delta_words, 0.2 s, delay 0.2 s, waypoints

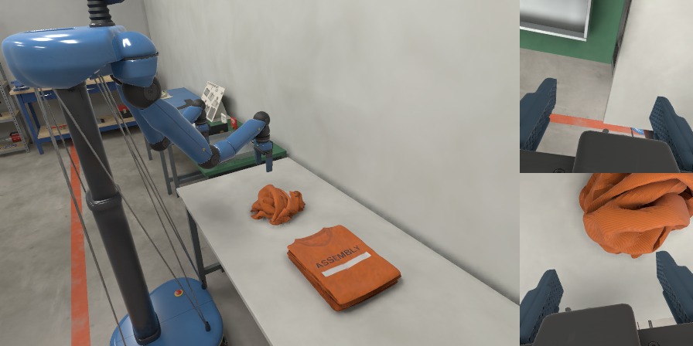R -15 668 1357, 0 100 0, 47 0 -88, 94. L -356 687 1704, 0 100 0, 47 0 -88, 94. Base. Camera 902, -2 46 89, 100 5 0

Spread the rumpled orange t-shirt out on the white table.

R left 46 down 35 near 51 close 18 L right 1 up 1 near 2 tipaway 0 B500500500
